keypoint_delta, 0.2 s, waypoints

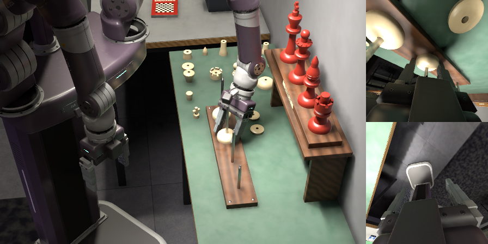R -198 961 911, 0 100 0, -64 0 -77, 94. L 106 1125 1217, -30 91 -30, 70 0 -71, 57. Base. Camera 1163, -1 66 75, 100 2 0

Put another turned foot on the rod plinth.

R500500500 L501500500511500488489500511 B500500500
